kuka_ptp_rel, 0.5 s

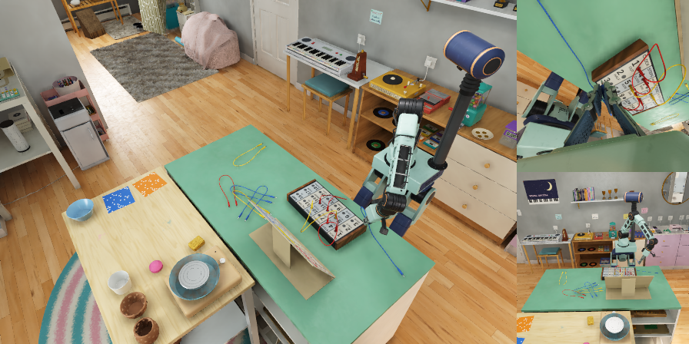R joints -21 34 11 97 -20 72 -23, 429 145 162, -18 -38 -91, 90 -43 -1, 8. Torso joints 344. Base. Camera 1300 633 1342, -40 -61 -68, -80 59 -6

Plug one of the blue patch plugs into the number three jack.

PTP_REL {A1 -2.18, A2 9.71, A3 -4.82, A4 -1.07, A5 -7.27, A6 6.95, A7 2.40}
GRIP(0.3)
